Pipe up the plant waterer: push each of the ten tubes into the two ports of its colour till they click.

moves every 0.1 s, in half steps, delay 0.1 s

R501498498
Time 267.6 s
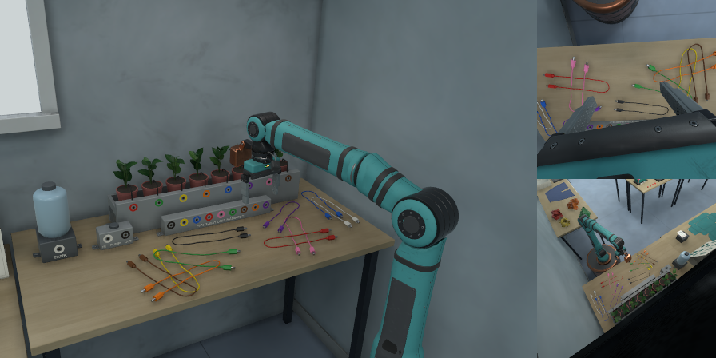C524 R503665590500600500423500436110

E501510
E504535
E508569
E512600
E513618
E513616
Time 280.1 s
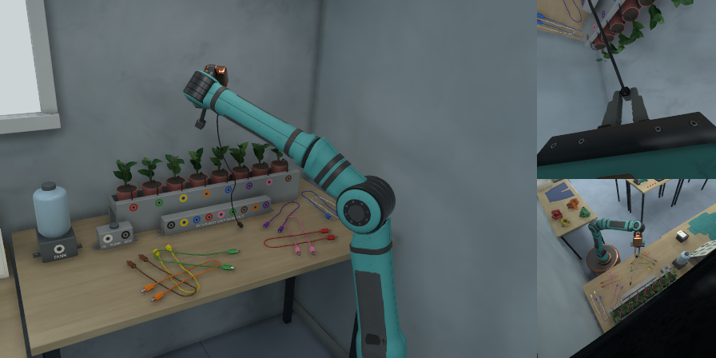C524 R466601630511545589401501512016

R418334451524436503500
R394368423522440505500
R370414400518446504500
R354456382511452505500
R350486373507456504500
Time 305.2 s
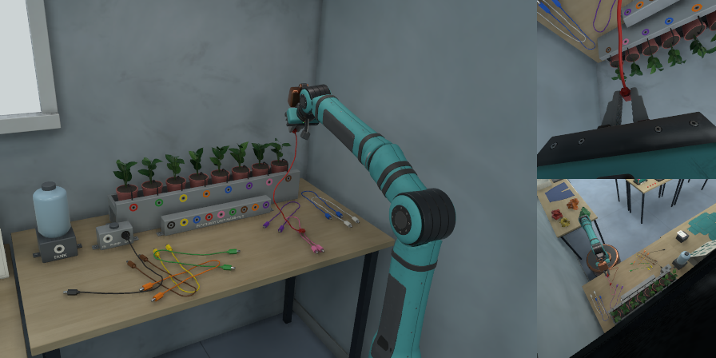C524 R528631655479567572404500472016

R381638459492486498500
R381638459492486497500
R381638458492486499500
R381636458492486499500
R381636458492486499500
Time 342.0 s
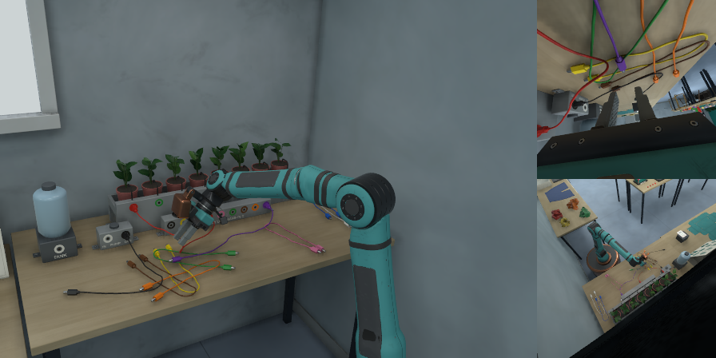C524 R436708587442573463553500415029

hold
R501504498
hold
hold
hold
R503510499500500500495
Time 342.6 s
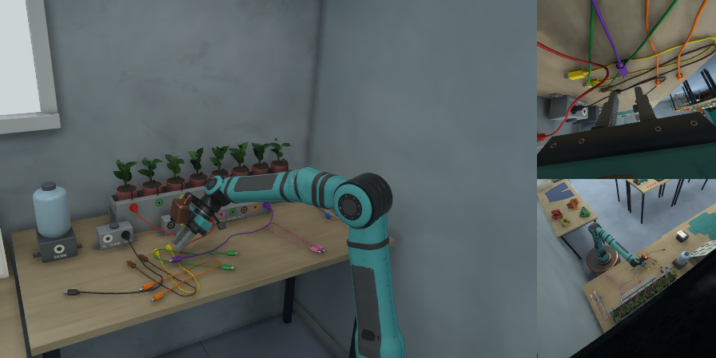C524 R436711586441572463553500415029

R503524499
R503546499499500502500
R503560499
R503560499
R503548499
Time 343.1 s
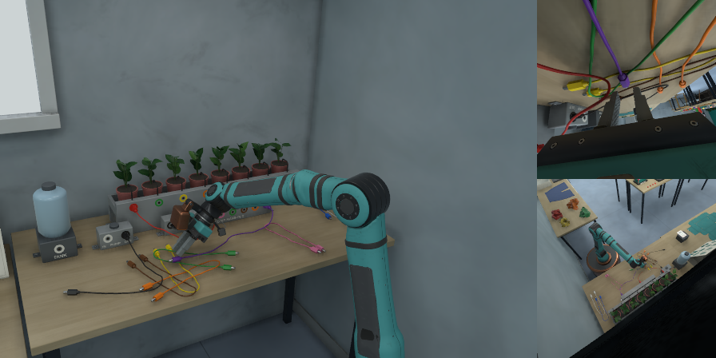C524 R436718586441572463553500415024

hold
R503512499
hold
hold
hold
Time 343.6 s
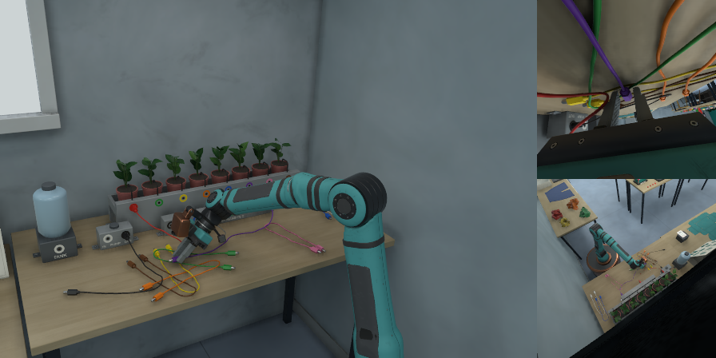C524 R436724587441572463553500415024

hold
R501496498500498500476
hold
hold
R501498498500500500500
R503496499
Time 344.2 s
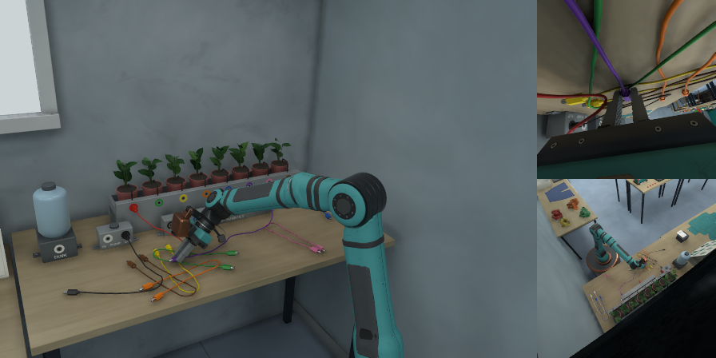C524 R436723586441572463554500416016

R508488503
R515474507
R529450518
R542428527
R556406535
R564396538
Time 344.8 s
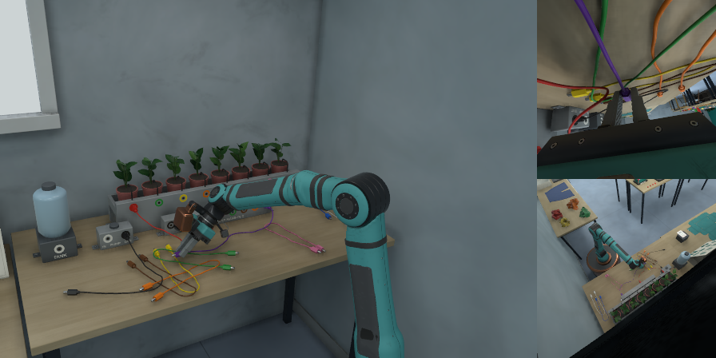C524 R439718589441572463553500415016

R562394537
R559400535
R547420527
R535442520
R520466510
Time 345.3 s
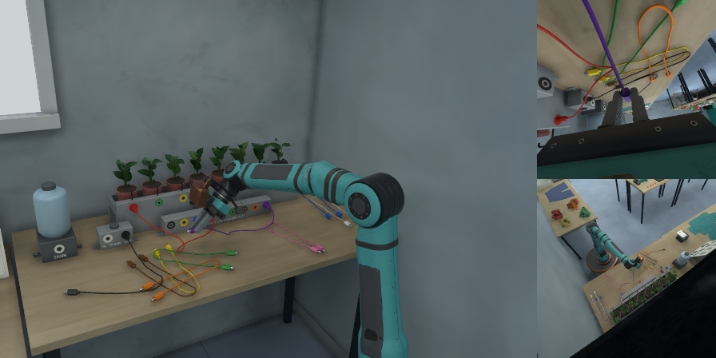C524 R450699596441572463553500415016

hold
hold
hold
R510498511500508500500
R520498529500518500500
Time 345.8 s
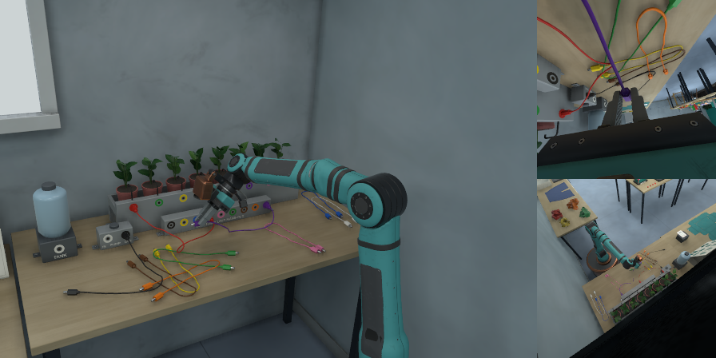C524 R453695597441572463553500415016

R537498561501538498500
R556498591502556497500
R574498618502574496500
R587498633503584497500
R593498643503590497500
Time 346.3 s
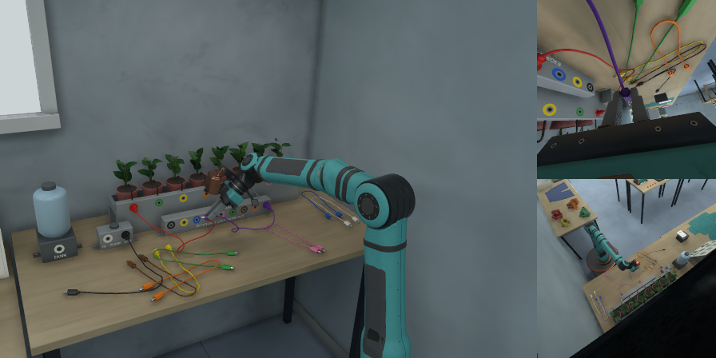C524 R462695612434573482525499403016

R598500647503592496500
R598498647502592494500
R602498647502592494500
R603498646501592496500
R604498646501592496500
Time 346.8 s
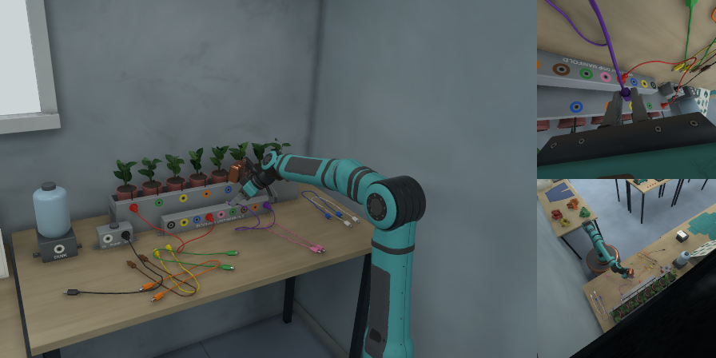C524 R480695641438575523465499406016

R602500647500592496500
R593504645500588496500
R567512643500574497500
R537522630501556499500
R509524604501534498500
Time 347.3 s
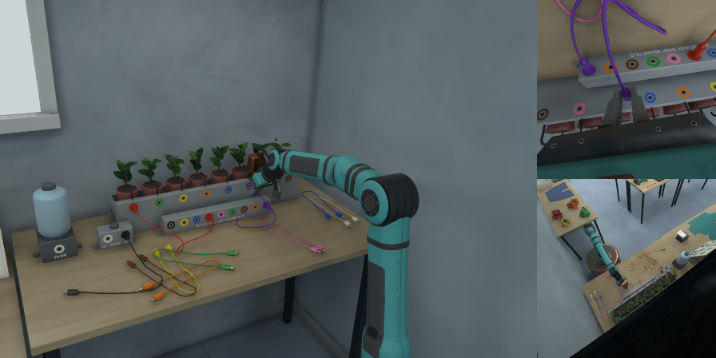C524 R498697669461577551420499441016

R492522572501518498500
R490512539
hold
hold
hold
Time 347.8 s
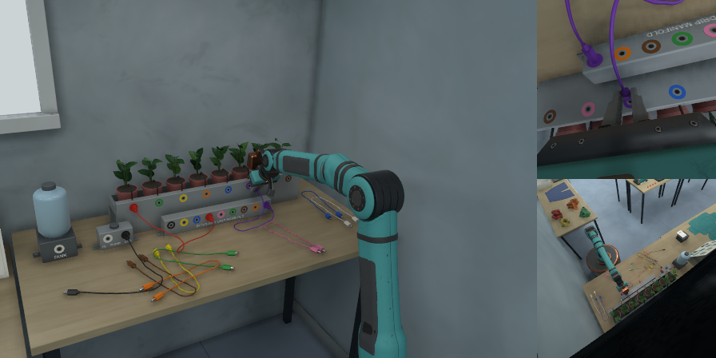C524 R497700681468577556413500450016

hold
hold
hold
R498496496
hold
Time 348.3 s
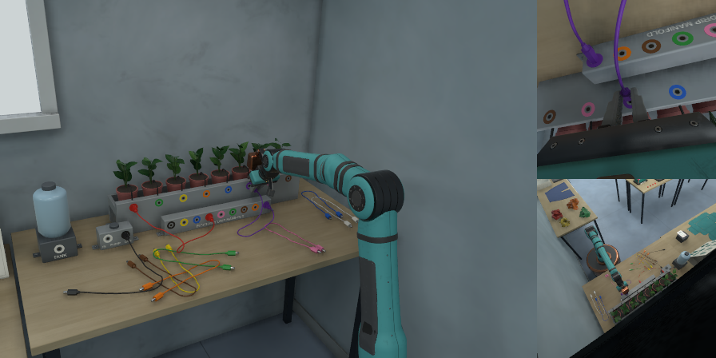C524 R497700681468577556413500450016

hold
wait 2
R497496505
R493496512
R490496517
R487498518
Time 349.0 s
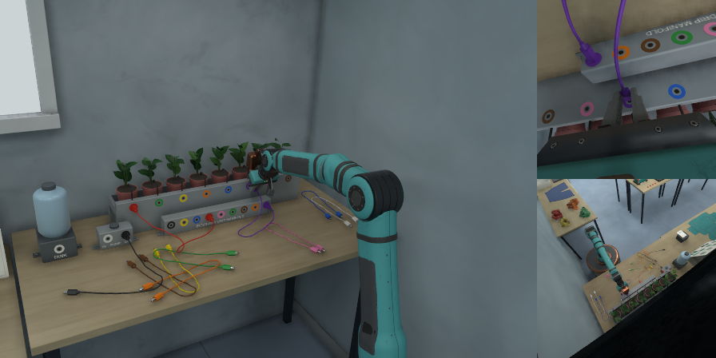C524 R497700682468577555413500450016

R486496520502500501500
R484498523503500502500
R482498527505500503500
R480500530509500505500
R482500527
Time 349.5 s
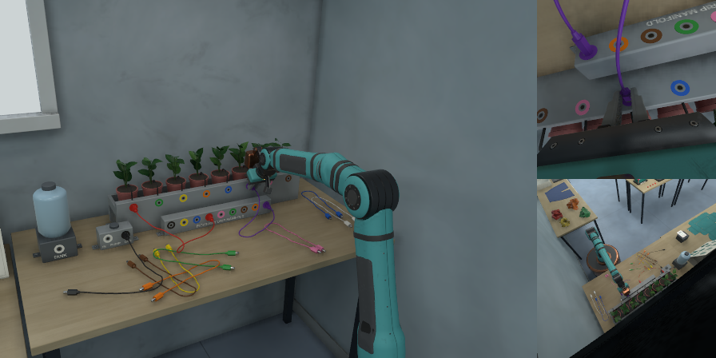C524 R495700686468577556413500450016

R486500524
R493498512503500502500
R500496500500500500500
R501496498
hold
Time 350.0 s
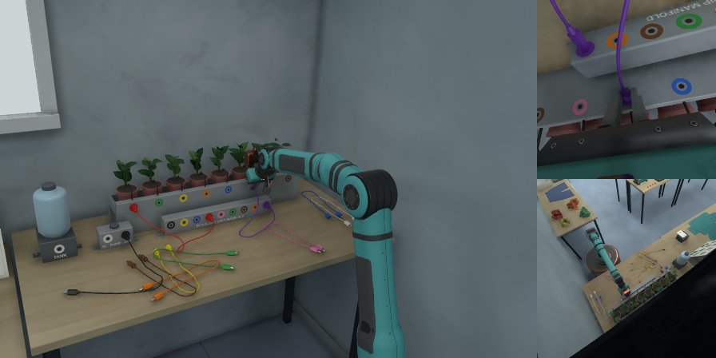C524 R494700687468576556413500450016

hold
hold
R502496497
hold
hold
hold
R501496498
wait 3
R502496497500500500513
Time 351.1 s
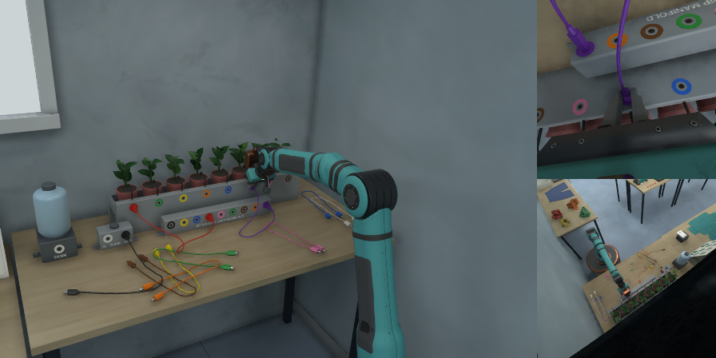C524 R494700687468576556413500450016

hold
hold
hold
R500494496
R504484489
R511470476500496500500
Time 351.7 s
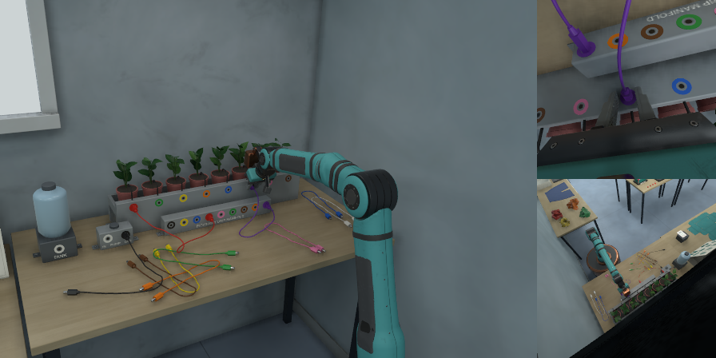C524 R494700687468576556413500450029

R532450449498484499500
R550442425498466499500
R564452413497446498500
R568472413497432498500
R567490418497422498500
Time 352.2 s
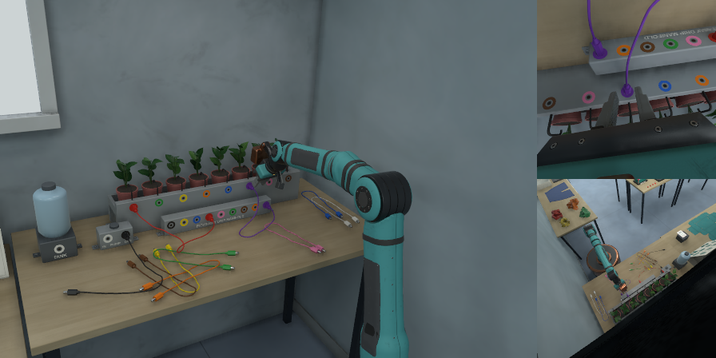C524 R502692675459577548424500435029

R571502413497410497500
R579506405497400497500
R591508395497388495500
R600510386497380495500
R607512382498374494500
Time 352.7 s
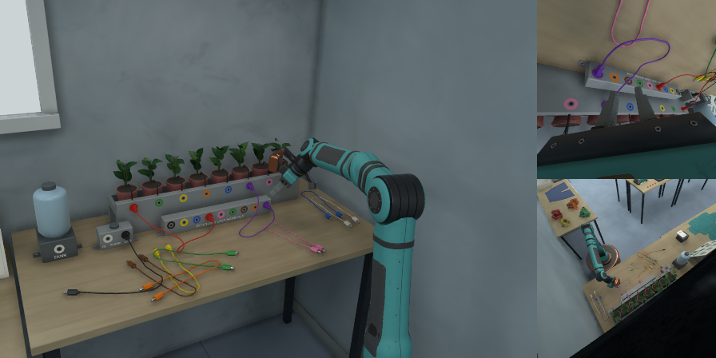C524 R517693658441580514478501403029

R614512380499372494500
R619512381500370494500
R621512384500370492500
R621514388501374492500
R617512398500382493500
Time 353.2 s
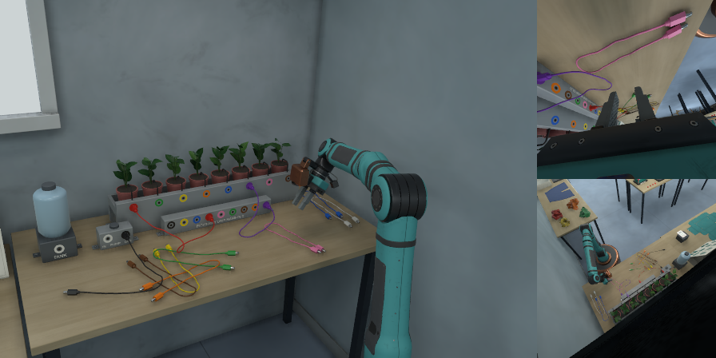C524 R540696635453582467559502420029

R598510416500402494500
R574506439499426496500
R545502463500454496500
R523502480
R509500490
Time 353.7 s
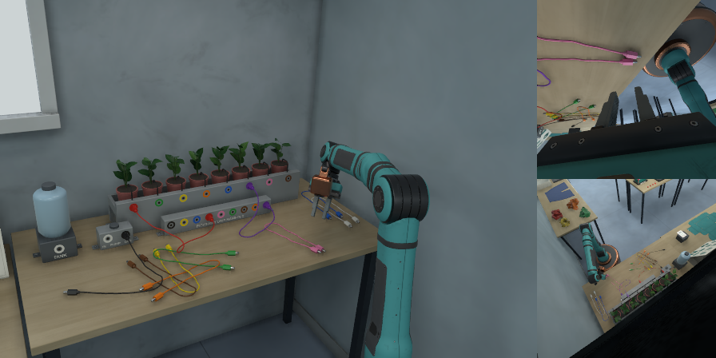C524 R556697622479584449593501463029

hold
hold
R497500499500510500500
R495500498500524500500
R490502497500550500500
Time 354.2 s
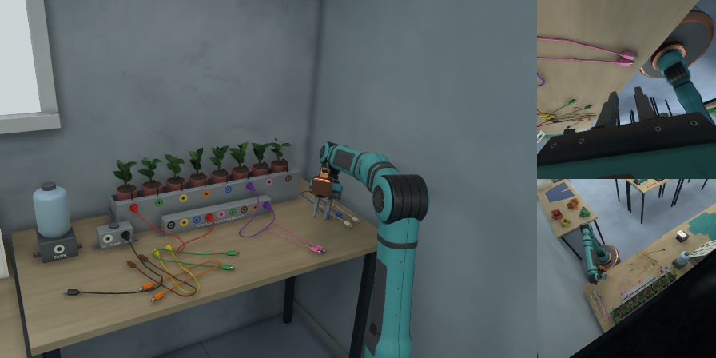C524 R556698621480584449593500464029

R488504498500574500500
R485508501501596502500
R485508502501610502500
R485510504501618502500
R488508505501622501500
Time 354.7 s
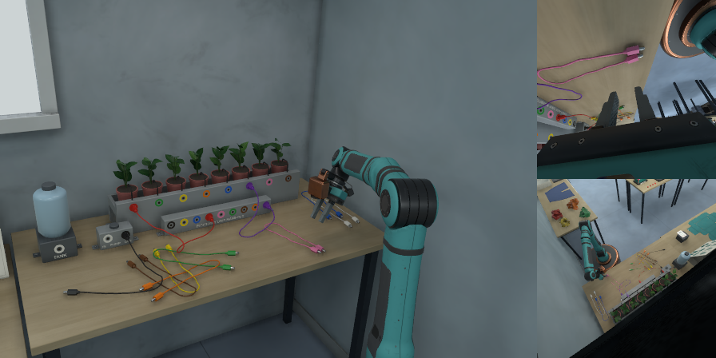C524 R554700622456583466560500420029

R488510507502622501500
R492510508502624501500
R496510507502622500500
R499508508502622502500
R501508506504618502500
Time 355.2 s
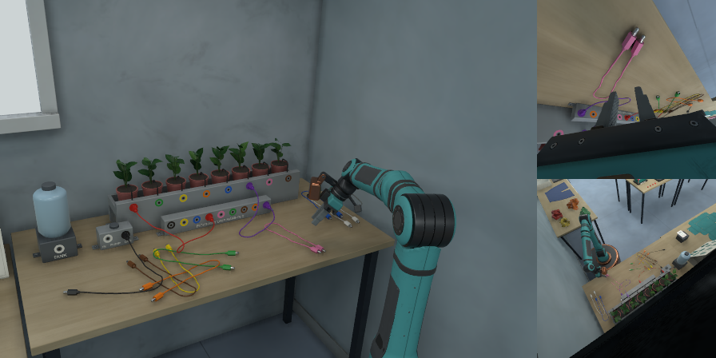C524 R552702623446584509482499402029

R503508505504614501500
R503506503504604500500
R506506501503592501500
R507504502503584500500
R507504501503580500500
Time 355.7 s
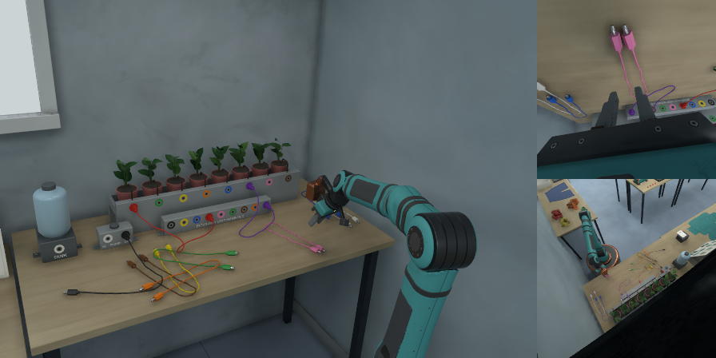C524 R552704625466583543421500438029

R507504500503578500500
R505504498503576499500
R506504496502576501500
R507504496502578501500
R509504494502580500500
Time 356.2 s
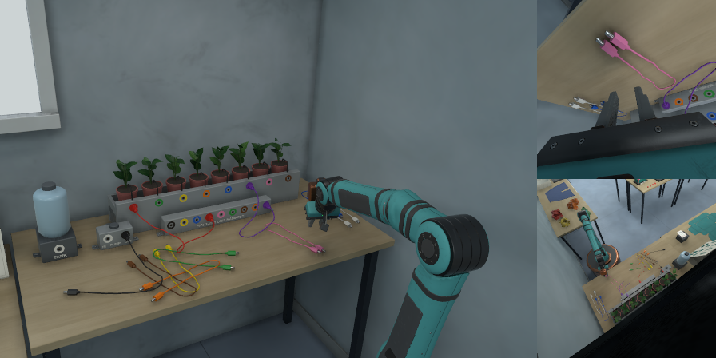C524 R554706625492583555401500486029

R509506493502586500500
R510508492502594500500
R511508488502604500500
R510510485502612499500
R509510481502618499500
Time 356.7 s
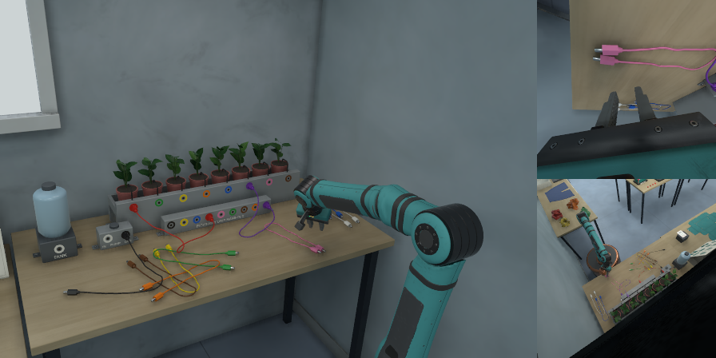C524 R555708623526583550411500546029

R508510479501622497500
R506510476500622497500
R502510476500624497500
R500512472498622499500
R498512471498624499500
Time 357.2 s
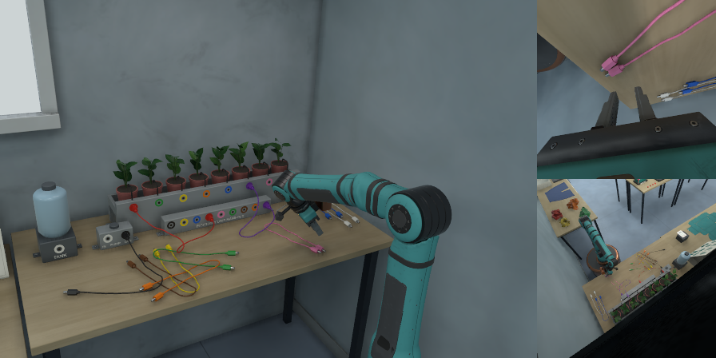C524 R556710620553582521465499594029

R495512473498620500500
R491510474498616500500
R489508477498604500500
R490506482498582501500
R494504487498556501500
